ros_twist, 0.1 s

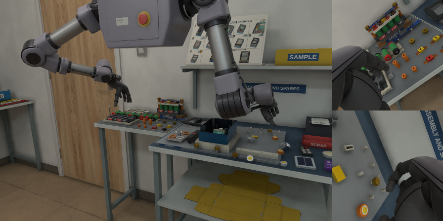R 445 -390 97, 25 -37 -89, 93 35 11, 23, tips 15 20 108, 23 73 110, 5 43 74, -11 40 66, -27 38 60. L 275 360 178, 0 0 -100, -100 0 0, 96, tips 15 12 123, 26 -105 124, 5 -106 125, -16 -106 122, -40 -102 103. Base. Camera -786 -520 451, 84 48 -23, 49 -87 -3

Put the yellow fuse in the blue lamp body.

right_twist: {linear: {x: 0.012, y: 0.049, z: 0.001}, angular: {x: -0.23, y: -0.17, z: 0.70}}
right_gripper: {position: 0.023}
right_thumb: {thumb_x: 0.000, thumb_y: 0.000, thumb_z: 0.000}
right_index: {index_x: 0.000, index_y: 0.000, index_z: 0.000}
right_middle: {middle_x: 0.000, middle_y: 0.000, middle_z: 0.000}
right_ring: {ring_x: 0.000, ring_y: 0.000, ring_z: 0.000}
right_little: {little_x: 0.000, little_y: 0.000, little_z: 0.000}
left_twist: {linear: {x: 0.000, y: 0.000, z: 0.000}, angular: {x: 0.00, y: 0.00, z: 0.00}}
left_gripper: {position: 0.096}
left_thumb: {thumb_x: 0.000, thumb_y: 0.000, thumb_z: 0.000}
left_index: {index_x: 0.000, index_y: 0.000, index_z: 0.000}
left_middle: {middle_x: 0.000, middle_y: 0.000, middle_z: 0.000}
left_ring: {ring_x: 0.000, ring_y: 0.000, ring_z: 0.000}
left_little: {little_x: 0.000, little_y: 0.000, little_z: 0.000}
cmd_vel: {linear: {x: 0.000, y: 0.000}, angular: {z: 0.00}}
